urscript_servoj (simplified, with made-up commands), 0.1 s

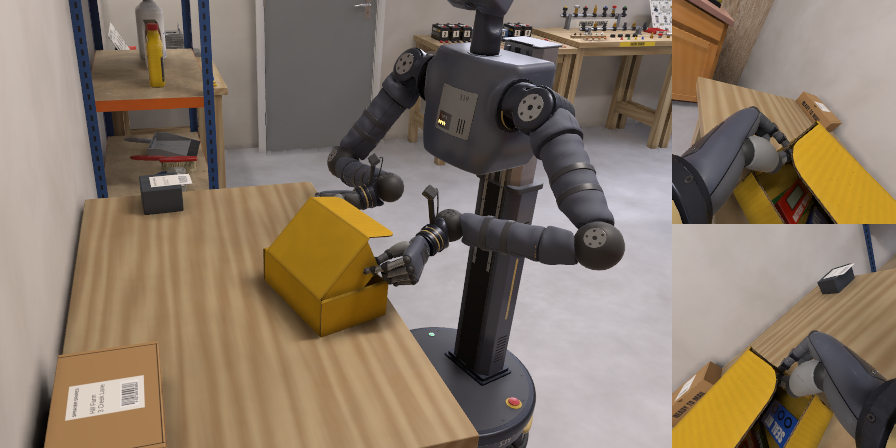R joints 31 20 -76 115 -40 -96 158, 507 -24 129, 84 43 -33, 46 -89 0, 0, tips 15 39 124, 16 53 126, 7 45 63, -10 43 56, -22 42 51. L joints 26 56 -69 128 -34 -78 172, 506 216 126, 85 -43 -32, -46 -89 -1, 0, tips 15 -40 124, 16 -55 126, 7 -45 63, -10 -43 56, -22 -42 51. Torso joints 680. Base. Camera 1164 1114 778, -48 -76 -45, -85 52 4
right: servoj([0.5351, 0.3478, -1.3183, 2.0111, -0.7044, -1.6747, 2.7510])
right: rq_move(255)
right: set_thumb([0.015, 0.039, 0.124])
right: set_index([0.016, 0.053, 0.126])
right: set_middle([0.007, 0.045, 0.063])
right: set_ring([-0.010, 0.043, 0.056])
right: set_little([-0.022, 0.042, 0.051])
left: servoj([0.4482, 0.9752, -1.2010, 2.2310, -0.5922, -1.3662, 2.9983])
left: rq_move(255)
left: set_thumb([0.015, -0.040, 0.124])
left: set_index([0.016, -0.055, 0.126])
left: set_middle([0.007, -0.045, 0.063])
left: set_ring([-0.010, -0.043, 0.056])
left: set_little([-0.022, -0.042, 0.051])
set_torso([0.680])
set_base([0.000, 0.000, 0.0000])

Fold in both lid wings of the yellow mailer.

right: servoj([0.5278, 0.3493, -1.3138, 1.9994, -0.7013, -1.6459, 2.7514])
right: set_thumb([0.018, 0.057, 0.117])
right: set_index([0.020, 0.032, 0.117])
left: servoj([0.4406, 0.9754, -1.1947, 2.2217, -0.5786, -1.3375, 2.9937])
left: set_thumb([0.017, -0.058, 0.117])
left: set_index([0.020, -0.034, 0.116])
left: set_middle([0.007, -0.044, 0.063])
set_base([0.000, 0.000, 0.0002])
